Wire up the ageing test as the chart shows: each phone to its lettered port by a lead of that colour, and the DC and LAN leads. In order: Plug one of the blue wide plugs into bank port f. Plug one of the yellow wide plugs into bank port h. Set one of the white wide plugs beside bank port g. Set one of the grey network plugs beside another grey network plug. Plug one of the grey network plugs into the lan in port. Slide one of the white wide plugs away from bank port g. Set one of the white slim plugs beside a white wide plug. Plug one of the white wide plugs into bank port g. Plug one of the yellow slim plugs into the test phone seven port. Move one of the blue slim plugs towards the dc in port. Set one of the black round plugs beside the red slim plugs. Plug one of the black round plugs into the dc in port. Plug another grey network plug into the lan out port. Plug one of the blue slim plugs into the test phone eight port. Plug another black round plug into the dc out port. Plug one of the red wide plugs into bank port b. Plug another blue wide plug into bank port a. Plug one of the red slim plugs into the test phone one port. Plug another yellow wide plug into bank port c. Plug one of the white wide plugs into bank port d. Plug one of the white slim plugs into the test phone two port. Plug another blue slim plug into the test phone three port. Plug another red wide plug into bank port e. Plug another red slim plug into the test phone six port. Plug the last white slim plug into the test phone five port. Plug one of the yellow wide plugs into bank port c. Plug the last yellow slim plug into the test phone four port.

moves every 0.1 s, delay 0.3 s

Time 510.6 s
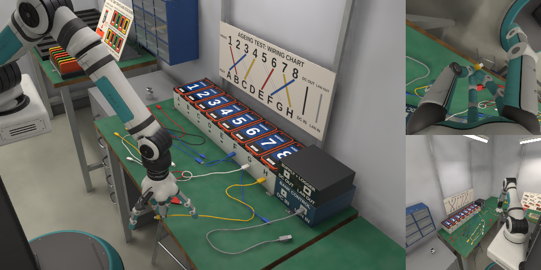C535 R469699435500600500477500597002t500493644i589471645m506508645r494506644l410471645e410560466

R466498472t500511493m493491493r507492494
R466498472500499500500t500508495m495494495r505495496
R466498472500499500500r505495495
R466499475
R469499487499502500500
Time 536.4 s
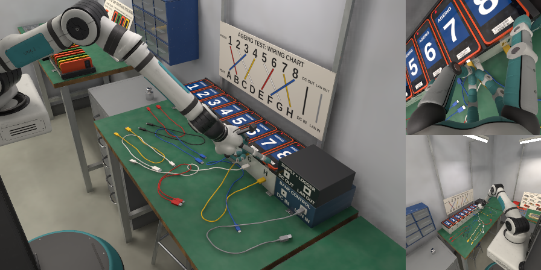C535 R535690497554577534435564459001t500493643i599468640m507507645r493506645l410471645e425574486

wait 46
R499497500503500496500
R499495499505500492500
R498494499506501490500
R498493499506501490500
R499494500505500491500t500501500
R500496500504500494500
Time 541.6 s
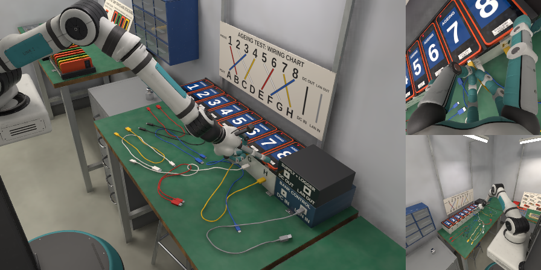C535 R535689496558573537439569462002t500493643i599468640m507507645r493506645l410471645e425574485

R501498500r505497497
Rm495497497
R501499501500500499500t500499501m496499499r504498499l499500499
Ri502499498m496499499l496499498
Rt500499500i503499498r504498498l494498497
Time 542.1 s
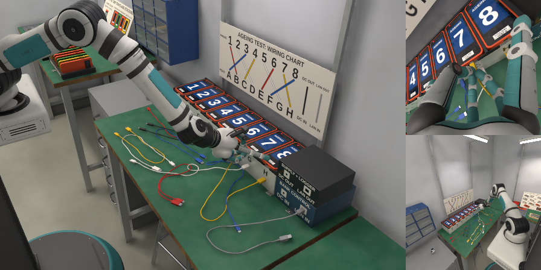C535 R534687496567562542447579468002t500494643i599468640m508507645r493507645l410471645e424574483

Ri502499498l494498497
Rm496498498l496499497
Ri501500499l497499498
Ri498501501
hold
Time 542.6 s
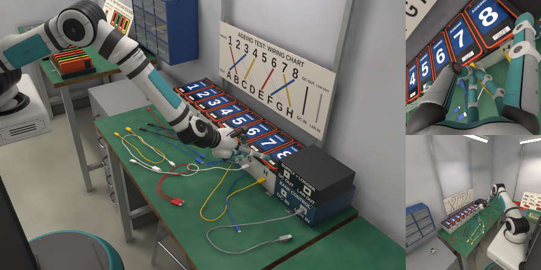C535 R535687496567561542448579468003t500492644i601467639m508507646r493508646l405469642e424574483

Ri497501502
hold
R501499503502500498500
R501500503505500493500
R502501503507500488500
R503503504509500485500
R504502504509500485500
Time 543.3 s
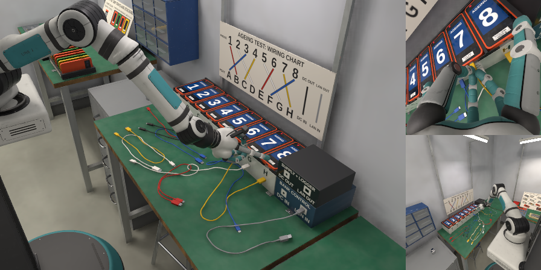C535 R535687496568560542448580469003t500492644i599468640m508507646r493508646l402468641e425574482

R504502503509500486500
R505500504508500487500r504497498
R506499505t500501500i499500500r505496498l501500500
R507498504502500496500t500502500i497501501m496499499l503501502
Rt500503499i496501502m496499499r505495498l505502503
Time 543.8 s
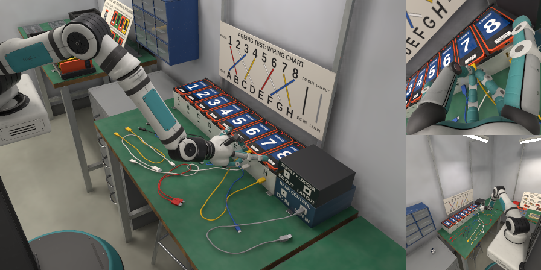C535 R535688496578540548466592480003t500492644i598468640m507507645r493508646l402468641e427582479

Ri494502503m496499498l505502503
R507498505
Ri496501502m495499498l503501501
Ri497501502l503501501
R507498504500500499500
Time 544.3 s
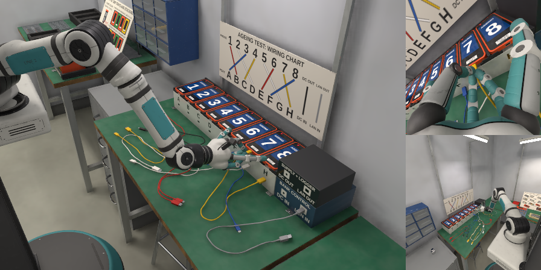C535 R535688496581530550474595485001t500493644i594469642m507505645r493507645l406470643e428585478

hold
R506498504500500500500
R505497503500500501500
R503497502499500501500
R501497501499500501500
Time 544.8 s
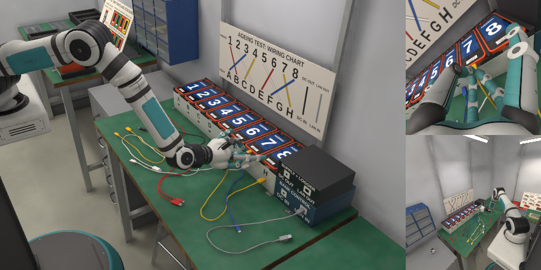C535 R535688496581530550474595484000t500493644i589471645m507504645r493507645l410471645e428585478

R500498500499500501500r505496497
R500498500499500501500
Rm496498498
hold
hold
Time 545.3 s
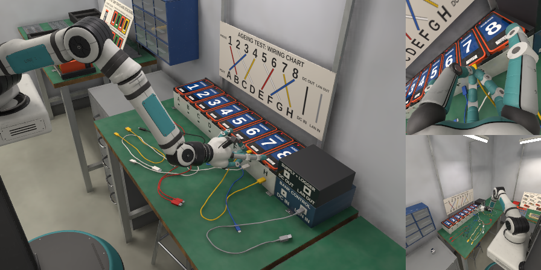C535 R535688496580534550471594482000t500493644i589471645m506505645r494506646l410471645e428583478

R498499500t500497503i524492484m499502502r501501502l477492484
Rt500500503m497500502r503498503
Rt500501502m496499502r504497503
Rt500504500m495496502
Rt500504498i501500499m495497497r505496498l498500499
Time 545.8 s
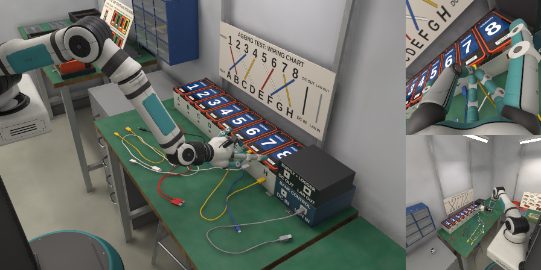C535 R535688496580534550471594482001t500492646i601467639m507506646r494506647l399467638e428583478

Rt500505497i497501503m495497495r506495497l502501502
Rt500505497i495502505l504502504
R499498500500500501500i495502505l506502505
R498498500499500501500t500504498i497501503m495498498r505497498
R498498500498500502500t500501498i501500499m497500498r503500498l500500501
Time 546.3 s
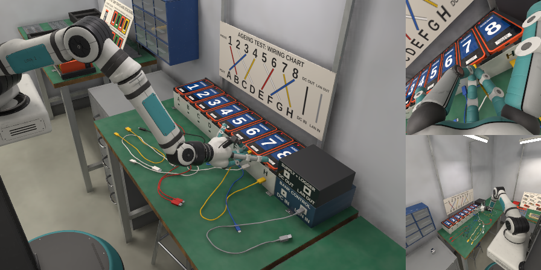C535 R535688496580534550471594482000t500493647i611464631m507505648r495503650l389464630e428583478

R498498500498500503500t500499499i504499496m498501499r501502498l496499497
R498498500499500503500t500495499i504499497m501505499r500503495l495498495
R498497499499500502500t500499500m499502500r501503497
R498497499498500502500t500497500i504498496m501504500r495510500l498499498
R497496499497500504500t500499500i503499497m499502500r498506500
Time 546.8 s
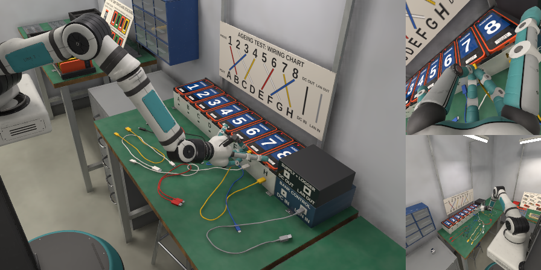C535 R534687496579538549468593480001t500491647i607465634m507506647r495503650l390464632e427581479

R496494499496500507500t500495500m501504500r497506500
R494490498494500509500t500498500m500502500r500501499
R491484497492500513500t500496500m502504500r498503500
R490482495491500514500t500498500m501502500r499502500
R492484495493500510500t500495500m503504500r497505500
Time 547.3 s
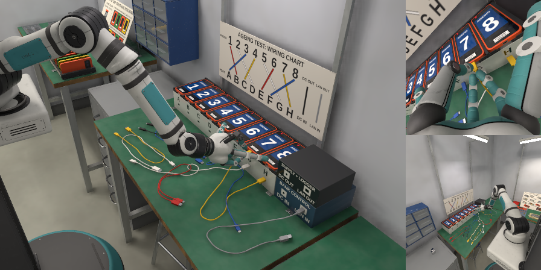C535 R533686495575547547460588476012t500486646i612464630m508511647r492511647l387463629e425577479

R495489497496500506500t500494500m504505500r496505500
R498494499
R499497500r498503500
hold
hold
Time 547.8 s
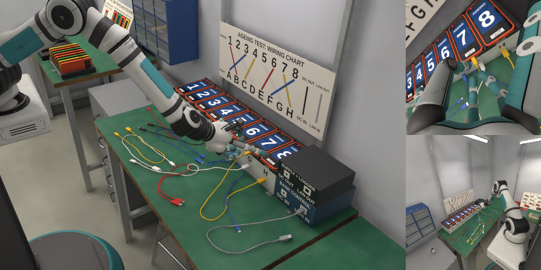C535 R530680493565564540445577466024t500480646i612464630m511516646r488516647l387463629e420566482

hold
B500495500
B500484500
B500471501
B500459501
B500449501
B500443501
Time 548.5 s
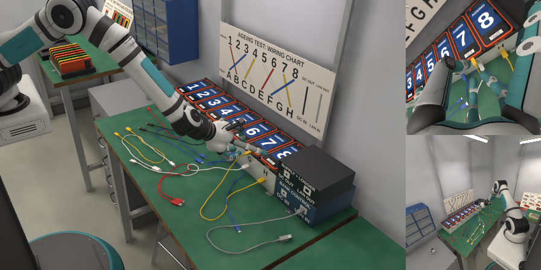C535 R531679491565564540445576466028t500478646i612464630m513518647r487518647l387463629e421566480

B501440501
B501441501
B500444501
B500450501
B500459501
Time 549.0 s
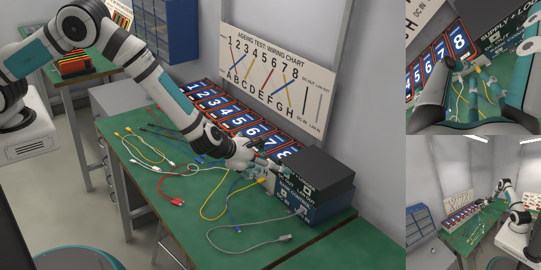C535 R545679468565564540445577466028t500478646i612464630m513518647r487518647l387463629e435566457

B500470500
B500483500
hold
hold
hold
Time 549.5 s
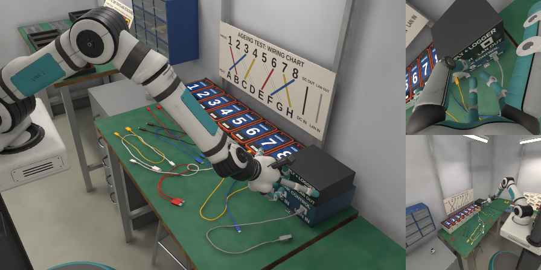C535 R558680447565564541445576466028t500478646i612464630m513518647r487518647l387463629e448565436

hold
hold
hold
hold
hold
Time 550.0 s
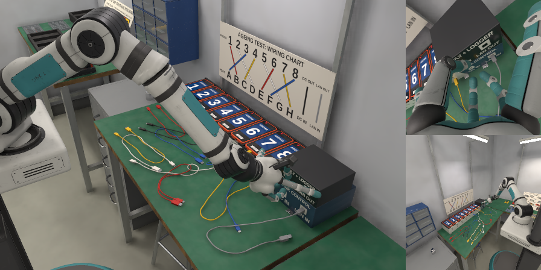C535 R558680447565564541445576466028t500478646i612464630m513518647r487518647l387463629e448566435

R497500500496497499500
R495501499492493498500
R493503499486488498500
R490505498481483497500
R489505498478479496500
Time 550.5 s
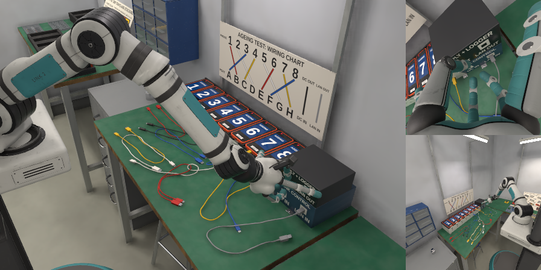C535 R558680446564565540447576461028t500478646i612464630m513518647r487518647l387463629e448566435

R488506498477478496500
R488506498478477497500
R488506498478476497500
R489506498479475497500
R488506498480475497500
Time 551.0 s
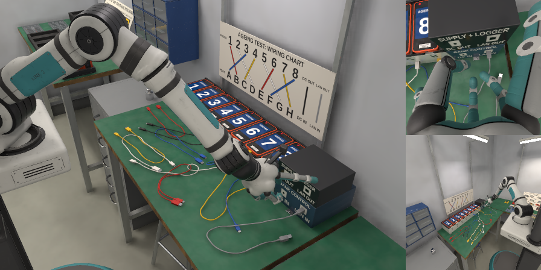C535 R553684445555576535473556422028t500478646i612464630m513518647r487518647l387463629e448564436

R488506498481474498500
R488506498482474499500
R489507498482474499500
R489507498483473499500
R488506498484472500500
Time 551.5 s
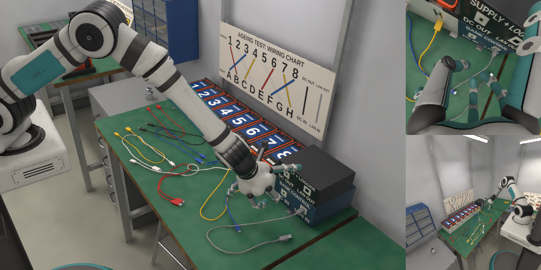C535 R547688444544585528518522404028t500478646i612464630m513518647r487518647l387463629e447563437

R488506498484472501500
R489506498485471501500
R489506499486471502500
R489507498487471502500
R489507498487470503500
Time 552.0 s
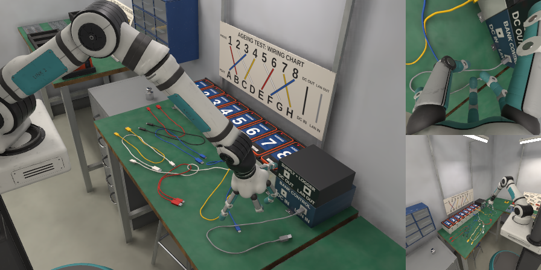C535 R541692442532593520565494424028t500478646i612464630m513518647r487518647l387463629e448563439

R489507498488470504500
R488507499489470505500
R488507499490469505500
R489506498491469506500
R490506498492471507500
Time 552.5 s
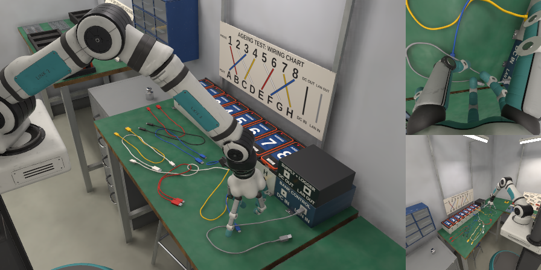C535 R535696441518598512595486474028t500478646i612464630m513518647r487518647l387463629e449565441

R490507499493473507500
R492505500495479505500
R494502499497487503500
R497500499498494502500
hold
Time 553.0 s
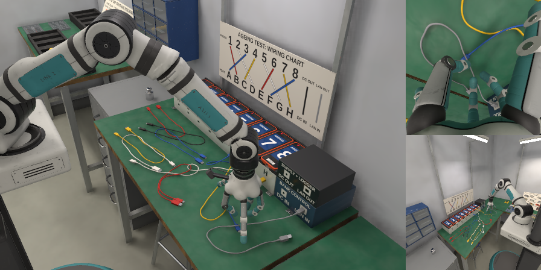C535 R529701440503600502596497529028t500478646i612464630m513518647r487518647l387463629e452569444

hold
hold
R495504504
R491510508500502500500t500499500m501501500
R488515511500503500500
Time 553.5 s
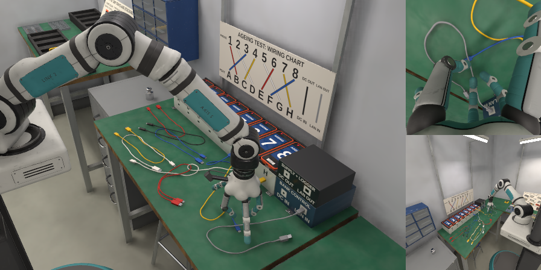C535 R529701440500600500593500537028t500478646i612464630m513518647r487518647l387463629e453570444

R487518512500504500500
R491517507
R495513501
R500508493
R503503487
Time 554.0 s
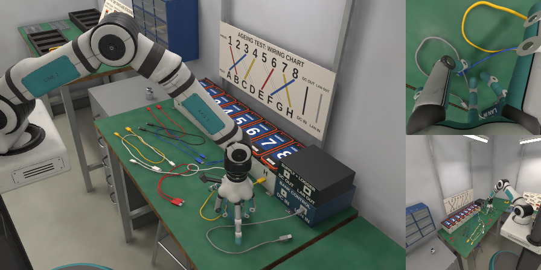C535 R524709444500600500595501532029t500477646i612464630m513519647r487518647l387463629e453572446

R505501483
R505500482
R505499482
R505499481r499501500
R506499482
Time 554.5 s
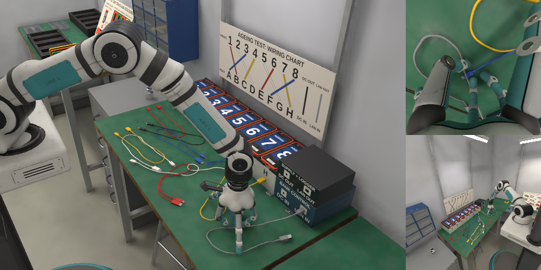C535 R525712439500600500595500532029t500477646i612464630m514518647r487518646l387463629e455575444

R504499484
R501498493
R498498503
R495497513
R493497519
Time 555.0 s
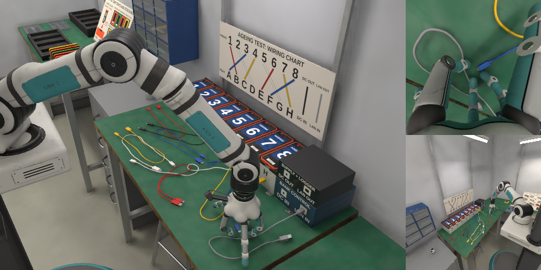C535 R528712430499600500595501532030t500477646i612464630m514518647r486519646l387463629e456578439

R493497519
R494498514
R497498507
hold
hold
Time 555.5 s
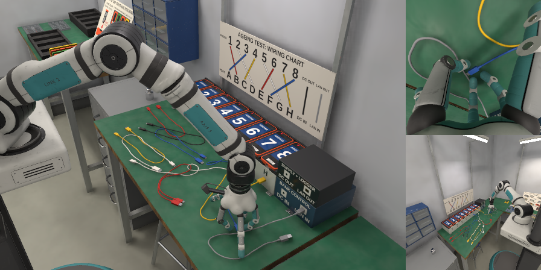C535 R526711437500600500595500532030t500477646i612464630m514518647r486519646l387463629e455575442

hold
hold
R499500499500502499500r500499500
R500502499500504499500t500501500m499499500r501499500
R501502498500504500500t500503499i499500501m498498499r502498499l501501501
R501502498500503500500t500501500i500500499m499499500r501500500l499500500
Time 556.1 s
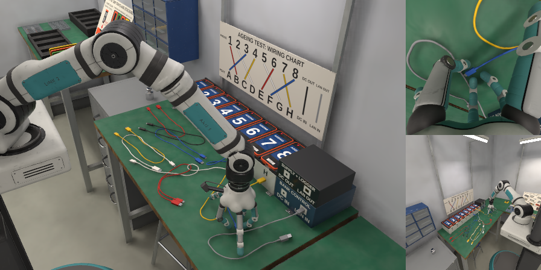C535 R526711438500600500595500532030t500477646i612464630m514518647r486519646l387463629e455575443

R500500499500502500500
R499500500
Ri501500500m501501501
Rt500501501m499500501r500499501
Rt500504500m497497500r502497500
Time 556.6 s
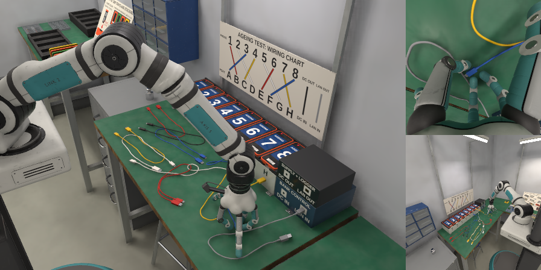C535 R526712437500600500596500527027t500479646i612464629m513517646r488518646l387463629e456576443

Rt500505500r502496500
Rt500505500m497496500r503496500
Rt500505500m497496500r503496500
Rt500505500m497496500r503496500
Rt500505500m497496500r503496500
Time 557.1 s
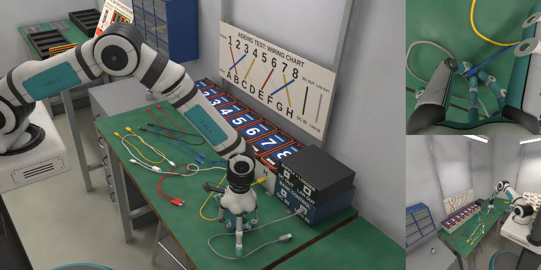C535 R526712437500600500596500527020t500483646i613464629m510514646r489515646l388464630e456576443

Rt500500499m497496500r503496500
Rt500504498m498497498r502497498l500500499
Rt500512493i498500502m494492494r506492494l502501502
Rt500519488i495501505m491488490r509488490l505501504
Rt500519488i493502506m491487490r509487490l506502505
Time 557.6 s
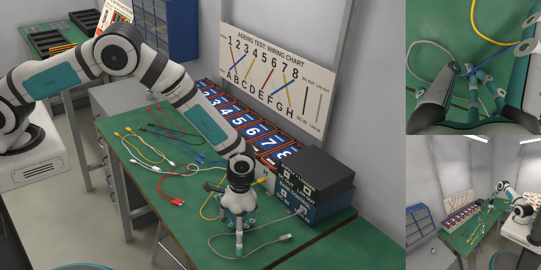C535 R526712437500600500596500527011t500486647i613464630m508510647r492511648l388464630e456576443

Rt500515491i492502506m493489492r507489492l506502505
Rt500508496m495492495r504493496
Rt500506497r504494496
Rt500507495m495494495r505493495l499500499
Rt500508495i504499497m494493495
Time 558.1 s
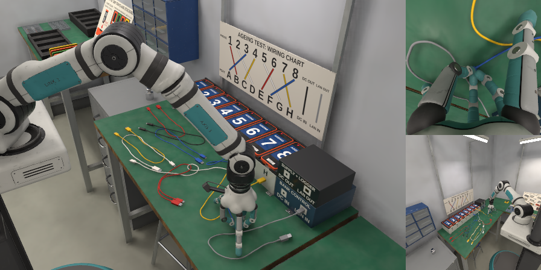C535 R526712437500600500596500527002t500493643i602467638m506508645r494509645l398467638e456576443

R499501500t500509494i504499497m494492494r506492494
R498498499r506491494l499499499
R496494498500502500500t500510493i503499498m493491493r507491493
R488488494500510500500t500511493r507490493l498499499
R478484488500519500500t500512492i502500499m492491492r507490492
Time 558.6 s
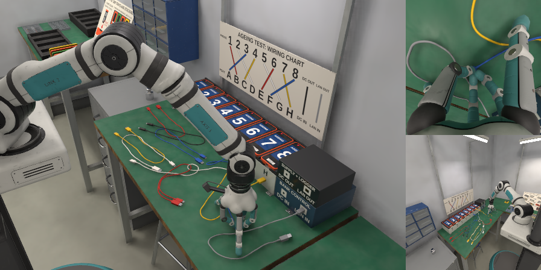C535 R526712437500600500596500527002t500493644i599468641m506507645r494509645l400468640e455576443

R469485483500526499500t500508495m494494495r505493495l499500499
R464487480500529500500i499501501
R462490479500527500500t500510493m493492493r506491493l502501501
R461492478500524500500t500512491m492491492r507490492l504501503
R459494477500520500500t500513491m491490492r508489492l505502503
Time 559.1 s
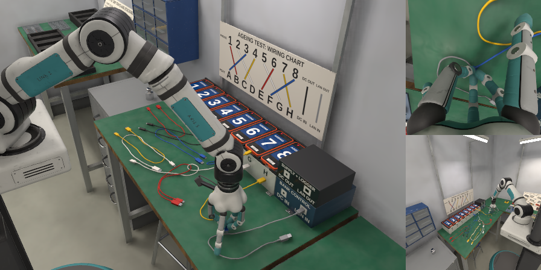C535 R516706431501600500600499496002t500492644i601467639m507507645r494508645l400467640e450567440

R460495476500515501500l503501502
R470497479500505501500t500511493m493492494r506491494l501500500
R484497484500494500500t500509494m494494494r505493494l501500500
R500498489500481500500t500508495m494494495r505493495
R513498493499470501500t500509494l503501501
